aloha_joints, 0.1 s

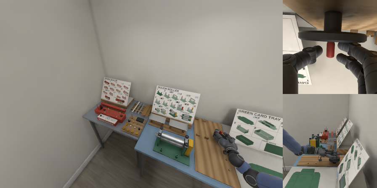R joints 69 57 -122 100 46 -38 -14, 881 -403 76, 97 2 -24, -2 100 1, 31, tips 0 -27 176, 15 26 178, -15 26 178. Torso joints 796. Base. Camera 137 28 831, 75 35 -56, 42 -91 -1
[1.197, 1.002, -2.135, 1.752, 0.810, -0.671, -0.237, 0.20, 0.000, -0.027, 0.176, 0.015, 0.026, 0.178, -0.015, 0.026, 0.178, 0.796, 0.000, 0.000, 0.000]

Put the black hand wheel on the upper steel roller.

[1.197, 1.002, -2.135, 1.752, 0.810, -0.672, -0.237, 0.13, 0.000, -0.022, 0.176, 0.015, 0.021, 0.178, -0.015, 0.021, 0.178, 0.796, 0.000, 0.000, 0.000]
